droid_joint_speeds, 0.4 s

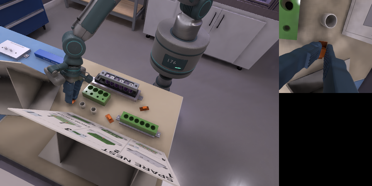R joints 38 57 77 22 28 46, 646 -426 26, 37 -7 -93, 91 -18 37, 10. Torso joints 259. Base. Camera 950 -111 605, -61 -5 -79, -26 95 14

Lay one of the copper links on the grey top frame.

[-0.01, -0.48, 0.67, 0.20, -0.16, -0.28, 0.91, 0.000, 0.000, 0.000, 0.000]
